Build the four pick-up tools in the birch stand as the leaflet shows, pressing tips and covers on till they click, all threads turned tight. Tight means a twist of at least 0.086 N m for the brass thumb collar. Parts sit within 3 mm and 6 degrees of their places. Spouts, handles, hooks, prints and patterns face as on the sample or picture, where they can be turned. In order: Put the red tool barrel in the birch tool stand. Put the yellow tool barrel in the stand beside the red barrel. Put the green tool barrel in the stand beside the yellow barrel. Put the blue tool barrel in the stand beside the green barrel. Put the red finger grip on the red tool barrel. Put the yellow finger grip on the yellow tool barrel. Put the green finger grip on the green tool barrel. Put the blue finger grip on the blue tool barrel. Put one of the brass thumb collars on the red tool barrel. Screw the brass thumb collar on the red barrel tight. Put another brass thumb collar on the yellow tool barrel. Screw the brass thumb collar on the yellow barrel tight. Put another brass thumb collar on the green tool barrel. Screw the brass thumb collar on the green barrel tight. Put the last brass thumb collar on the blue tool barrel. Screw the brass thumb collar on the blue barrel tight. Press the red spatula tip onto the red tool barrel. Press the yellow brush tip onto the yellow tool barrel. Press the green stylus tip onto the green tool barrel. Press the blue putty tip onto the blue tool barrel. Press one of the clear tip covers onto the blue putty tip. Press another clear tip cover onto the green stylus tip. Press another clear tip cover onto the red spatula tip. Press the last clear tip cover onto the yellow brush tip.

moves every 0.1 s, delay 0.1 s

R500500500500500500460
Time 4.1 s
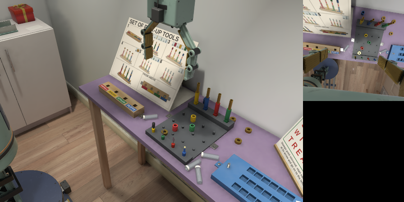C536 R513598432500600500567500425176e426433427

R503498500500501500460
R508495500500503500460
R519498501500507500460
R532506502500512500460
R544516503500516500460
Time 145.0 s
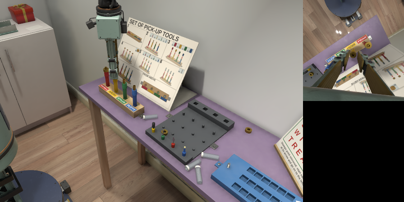C536 R462624473500600500498500600032e418432456

hold
R500500500500501500468
hold
hold
hold
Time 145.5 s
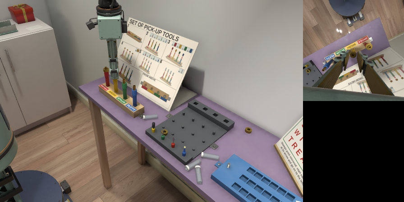C536 R462624473499600500489500599025e418432456

hold
hold
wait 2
R500500500500517500500
R500500500500534500500
R500500499500542500500
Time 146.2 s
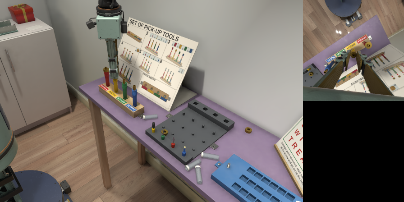C536 R462624473500600500505500600024e418432456

R500500500500541500500
R500500500500542500500
R500500500500542500500
R499500500500542500500
R500500500500542500500
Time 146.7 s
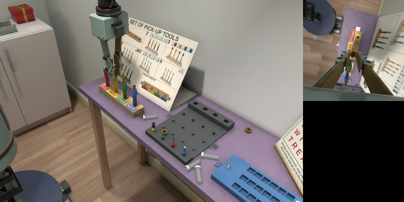C536 R462625473500600501573499569024e418432456

R500500500500542501500
R500500500500542501500
R500500500500542500500
R499500500500542500500
R499500500500542500500
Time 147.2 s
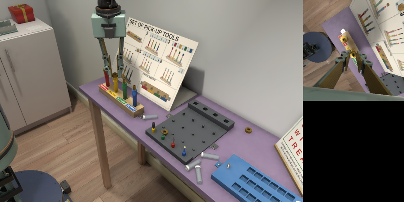C536 R462625473501600500600499499024e418432456

R500500500500542501500
R500500501500542501500
R500500500501542501500
R499500500501541500500
R500500500501542500500
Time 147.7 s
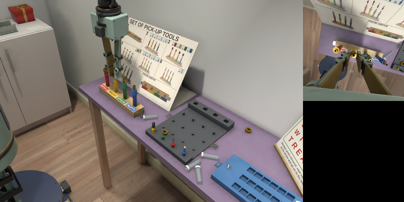C536 R462625473501600500571499430024e418432456

R500500501500542501500
R500500501500542501500
R500500501501542500500
R500500500501542500500
R500500500501542500500
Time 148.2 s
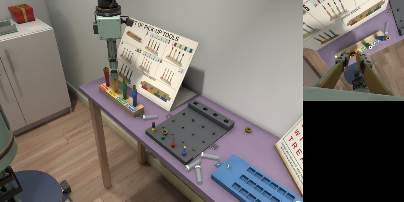C536 R462625473500600499503499400024e418432456

R500500500501542500500
R500500501500542500500
R500500501500542500500
R500500501500542500500
R500500500501542499500
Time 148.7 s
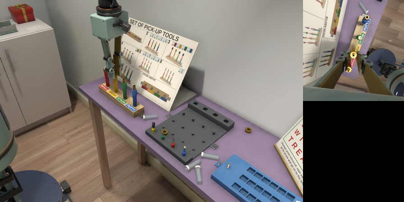C536 R462625473500600499439499421024e418432456

R500500500501542499500
R500500500501542500500
R500500500500542500500
R500500500500542500500
R500500500500542500500
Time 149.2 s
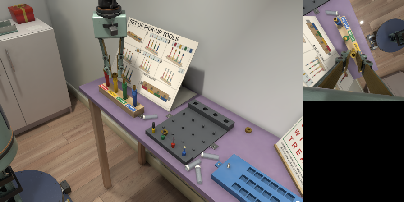C536 R462625473500600500400500493024e418432456

R500500500500541500500
R500500500500542500500
R500500500500542500500
R500500500500542500500
R500500500500537500510
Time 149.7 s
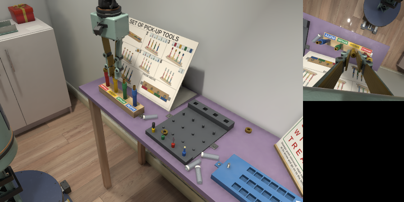C536 R462625473500600500423500564024e418432456

R500500500500522500508
hold
hold
R500500500500494500500
R500500500500479500500
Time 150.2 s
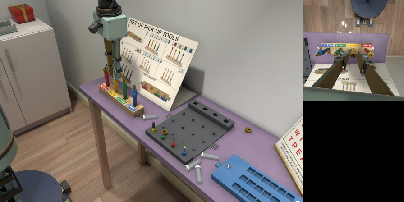C536 R462625473500600500443500582032e418432456

R500500500500464500500
R500500500500457500500
R500500500500456500500
R500500500500457500500
R500500500500457500500
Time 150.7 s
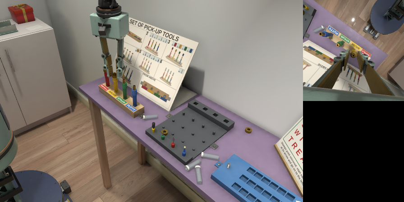C536 R462625473500600500404500529032e418432456

R500500500500457500500
R500500500500457500500
R500500500500457500500
R500500500500457500500
R500500500500456500500
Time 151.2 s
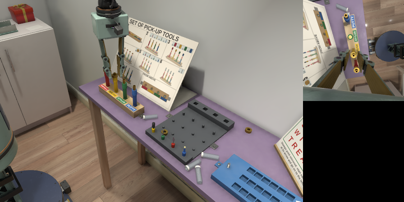C536 R462625473500600500412500453032e418432456

R500500500500457500500
R500500500500458500500
R500500500500459500500
R500500500500459500500
R500500500500459500500
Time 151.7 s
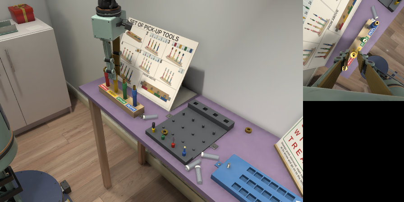C536 R462625473500600500470500405032e418432456

R500500500500459500500
R500500500500459500500
R500500500500459500500
R500500500500460500500
R500500500500473500500
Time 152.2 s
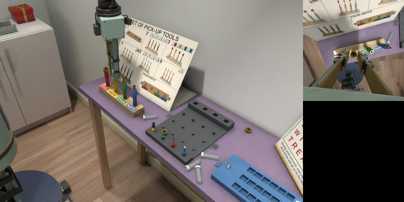C536 R462625473500600500543500410032e418432456

R500500500500488500500
hold
R500500500500500500468
R500500500500501500500
hold
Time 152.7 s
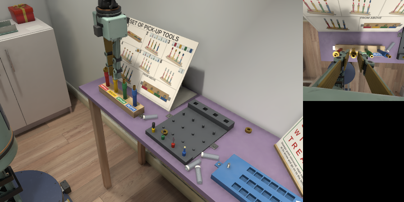C536 R462625473500600500558500419032e418432456

hold
hold
hold
hold
hold
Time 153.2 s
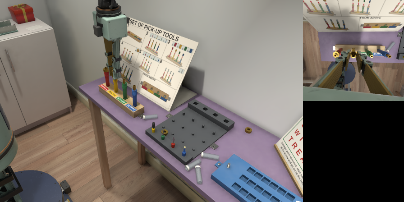C536 R462625473500600500558500418024e418432456

hold
hold
R500500500500517500500
R500500500500534500500
R500500500500541500500
R500500500500541500500
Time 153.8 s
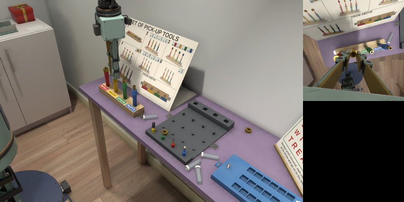C536 R462625473500600500530500404024e418432456

R500500500500541500500
R500500500500541500500
R500500500500541500500
R500500500500541500500
R500500500500542500500
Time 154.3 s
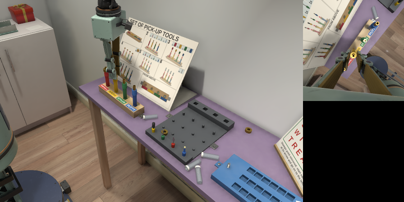C536 R462625473500600500457500410024e418432456

R500500500500542500500
R500500500500541500500
R500500500500541500500
R500500500500541500500
R500500501500541500500
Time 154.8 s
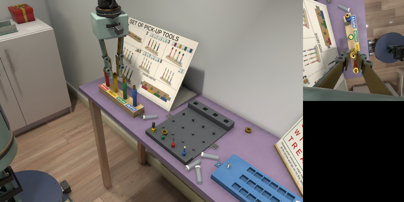C536 R462625473500600499407500464024e418432456

R500500501501542500500
R500500500501542500500
R500500500500542500500
R500500500500540500500
R500500500500525500500
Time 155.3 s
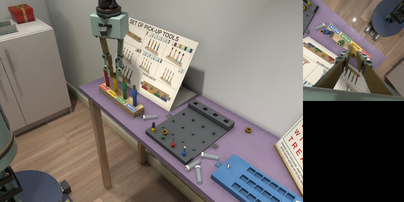C536 R462625473500600500407500537024e418432456

R500500499500510500500
hold
hold
R500499500500494500500
R500499500500490500500
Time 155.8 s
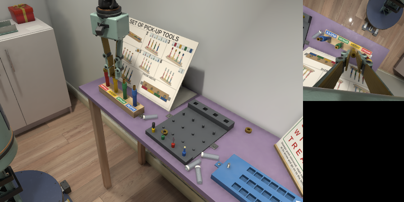C536 R462625473500600500413500550023e418432456

R500499500500492500500
R500500500500497500513
hold
hold
hold
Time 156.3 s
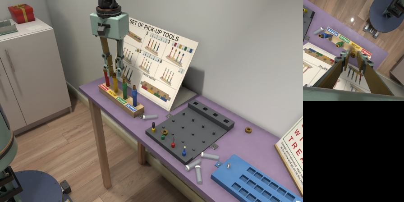C536 R462625473500600500409500541035e418432456

R500499500
R500492500
R501483499500499500500
R508473496500495500500
R516470492499491500503
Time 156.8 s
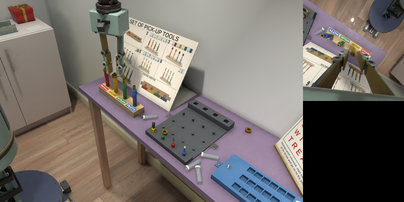C536 R462622473500600500409500541037e415430455

R526476487499487500500
R534484484499483499500
R538493482499481499500
R538498482498480499500
R538502482498480498500
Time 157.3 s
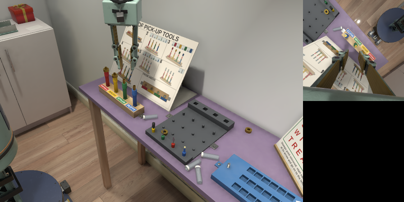C536 R477611465500600499401501514040e413427448

R538504481498480498500
R537505481499481497500
R539506482499481497500
R538507482498481497500
R538508482498481497500
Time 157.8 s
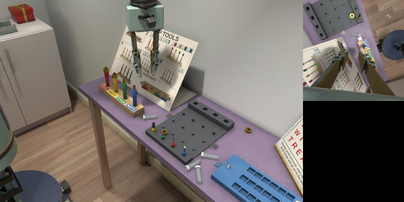C536 R497613456503600499402502478040e424433443

R537508482498481497500
R538507481498480497500
R538507482499480497500
R538508482499481497500
R537508482499481497500
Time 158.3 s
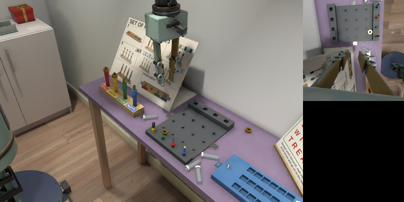C536 R516616447505600499416504445040e435441438

R537508483498481497500
R538508483498480497500
R538508483499480497500
R537509482499481497500
R537509483499481497500
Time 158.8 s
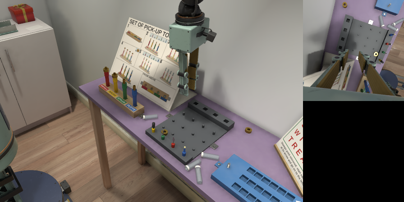C536 R534620438508600499438504422040e446451432

R537509484498481497500
R538509484499481497500
R537509484499481497500
R537509483499481497500
R537510485499480497500
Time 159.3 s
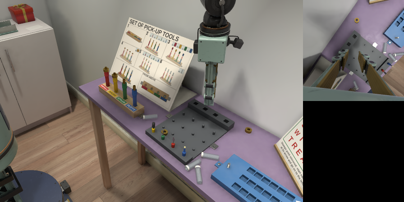C536 R555625429510600501472504404040e457462426

R537510485499480497500
R536511485499481497500
R536511486499481497500
R536512487499481497500
R536514488499481497500
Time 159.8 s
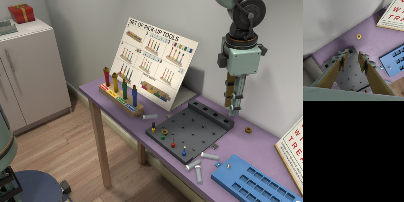C536 R574630421510599504508503400040e467477420

R534518492499481497500
R532522497499482496500
R527525501499484497500
R521524502499486497500
R513521502500491497500
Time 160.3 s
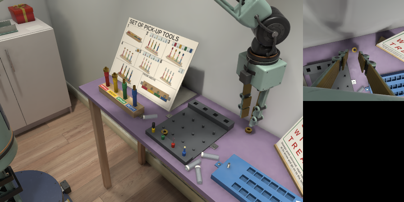C536 R589639418511599506537501407040e478496417

R507515502500496497500
R503507501
hold
hold
hold
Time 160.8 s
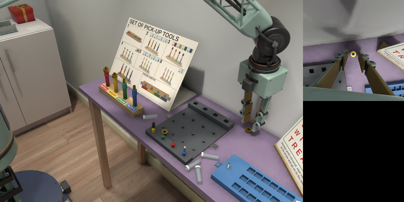C536 R593645419512599506545500411040e480502417

R500507501500500500500
R500514501
R501518500
R501514500
R500507500
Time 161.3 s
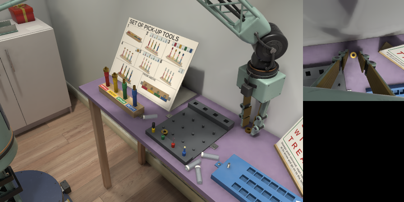C536 R593650419512599506545500411040e481505417

hold
hold
R501500500500500500461
hold
R500500500
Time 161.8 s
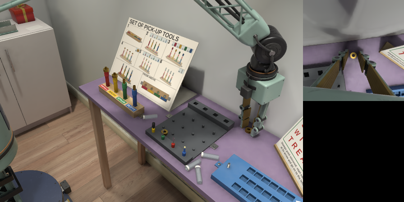C536 R593652419512599506545500411037e482506417

hold
hold
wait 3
R499492501
R496483502500498500500
R486473508500494500500
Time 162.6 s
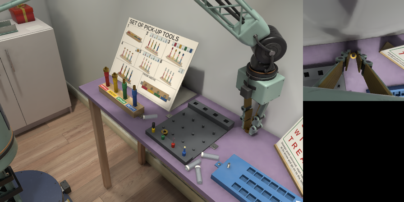C536 R593651419512599506545500411023e482505417

R474470515500489501500
R464471522500485501500
R457474525500483501500
R454482525500481502500
R451484524500480503500
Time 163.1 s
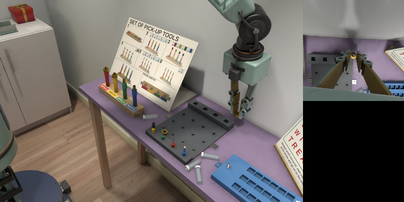C536 R579637427513599508562498421023e472484421

R450486522500480503500
R449487520500481503500
R449488519500481503500
R448489518501480503500
R447489517501480503500
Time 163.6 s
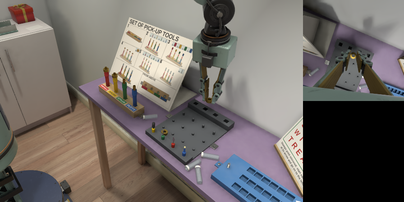C536 R553630439510599511585497447023e459465426

R447489516500480503500
R447490516500480503500
R447490515500480503500
R446490514500481503500
R446490514500481503500
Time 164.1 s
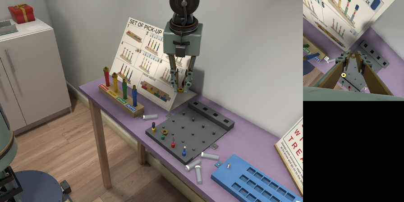C536 R529625446506599513597497477023e445450430

R446491514500480503500
R446491514500480503500
R447491514500480503500
R447491513500481503500
R449492512500482503500
